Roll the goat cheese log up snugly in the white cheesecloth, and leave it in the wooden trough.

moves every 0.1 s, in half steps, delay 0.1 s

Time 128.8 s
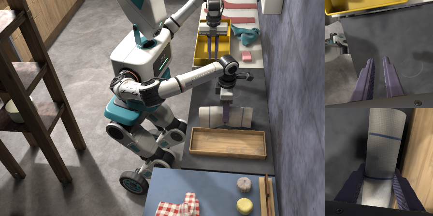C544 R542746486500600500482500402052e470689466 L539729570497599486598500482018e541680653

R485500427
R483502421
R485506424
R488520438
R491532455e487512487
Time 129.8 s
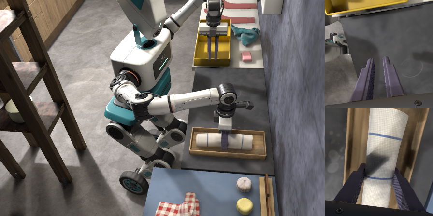C544 R537756457500600500483500402052e462696457 L539729570497599486598500482018e541680653

R500500497499500501497
R500498500499500501497
hold
hold
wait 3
R500500500501500499513
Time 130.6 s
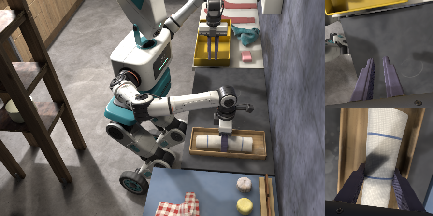C544 R536757455500600500483500402052e462697457 L539729570497599486598500482018e541680653

hold
hold
hold
R500492500
R500478500
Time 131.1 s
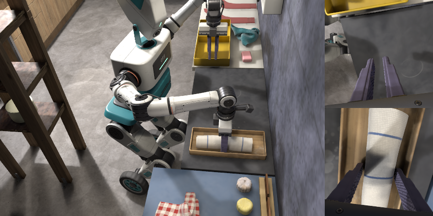C544 R536757455500600500482500402065e461697457 L539729570497599486598500482018e541680653

R500458500
R500440500
R489426503
R472422506
R455430509
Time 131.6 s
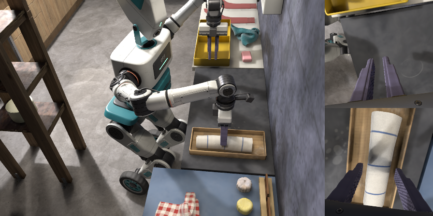C544 R535742456500600500483501402065e462693459 L539729570497599486598500482018e541680653

R445444510
R448460510e456482493
R459474507
R476486504
R490494501
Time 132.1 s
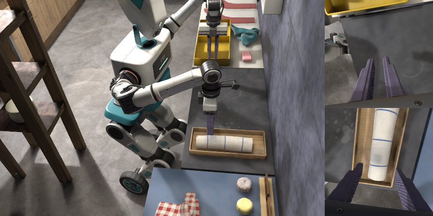C544 R522730458501600500483500402065e452687458 L539729570497599486598500482018e541680653

hold
hold
hold
hold
hold
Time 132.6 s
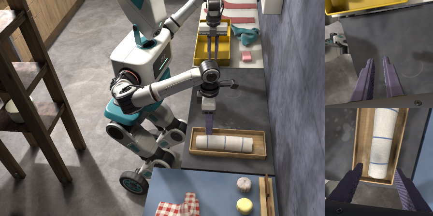C544 R522729458500600500483500402065e451687458 L539729570497599486598500482018e541680653

hold
hold
hold
hold
hold
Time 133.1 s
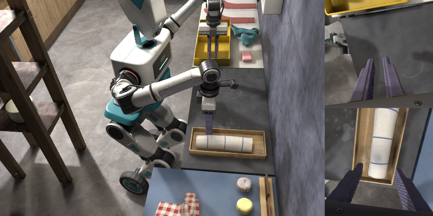C544 R522729458500600500483500402065e451687458 L539729570497599486598500482018e541680653

done
